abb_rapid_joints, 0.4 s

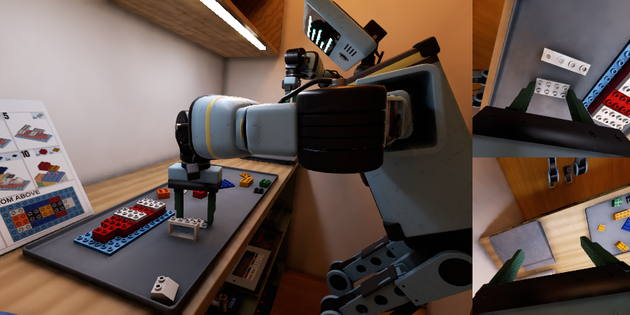R joints 151 46 -90 113 -59 102 -110, 401 -201 1126, -1 0 -100, 0 100 0, 110. L joints 103 83 -82 110 86 -85 -44, 421 469 863, -1 1 -100, 94 33 -1, 62. Torso joints 387. Camera 115 890 1125, 43 -87 -22, -89 -46 6
T_ROB_R: MoveAbsJ [151.5,46.4,-90.4,113.4,-58.8,102.2,-109.6], vmax, fine, tool0;
T_ROB_R: g_MoveTo 110.0;
T_ROB_L: MoveAbsJ [103.5,82.8,-81.9,109.5,86.0,-85.1,-43.9], vmax, fine, tool0;
T_ROB_L: g_MoveTo 61.7;
Set_torso [386.9];

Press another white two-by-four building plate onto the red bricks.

T_ROB_L: MoveAbsJ [103.5,82.9,-81.8,109.4,86.1,-85.1,-44.1], vmax, fine, tool0;
T_ROB_L: g_MoveTo 46.7;
